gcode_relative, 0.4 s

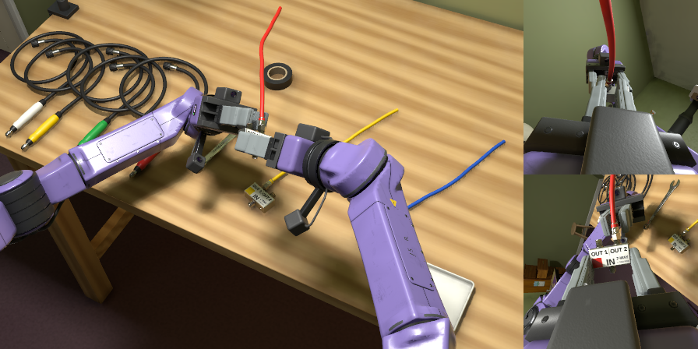R 575 46 1053, 4 91 -41, 61 -35 -71, 54. L 617 95 1045, -12 -82 56, -65 49 58, 17. Camera 92 -438 1865, 43 44 -79, 63 -77 -8

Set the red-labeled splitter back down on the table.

T1 G91 G1 X3.6 Y-2.5 Z-2.2 A-1.8 B-0.4 C0.0 S44.2
T2 G91 G1 X-3.9 Y31.7 Z1.0 A12.1 B8.1 C6.3 S16.5
